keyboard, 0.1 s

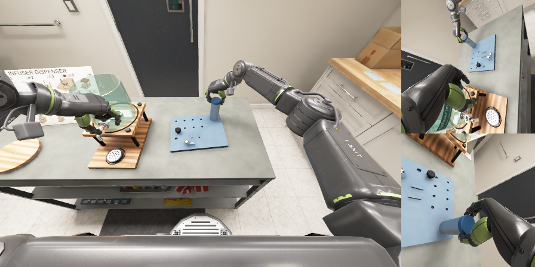R 78 451 576, 7 99 16, -92 0 40, 44, tips 15 13 124, 24 71 125, 6 73 125, -10 40 61, -21 40 55. L -292 319 279, -12 98 13, -74 0 -68, 26, tips 15 -18 124, 15 -75 125, 6 -44 75, -10 -40 66, -22 -39 59. Base. Head 0 52. Camera 602, 0 78 62, 100 0 0

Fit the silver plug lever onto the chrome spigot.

R> d6 r9 s8 e1 x15 ring 0 1 -2 L> d12 f11 w6 i1 e4 x1
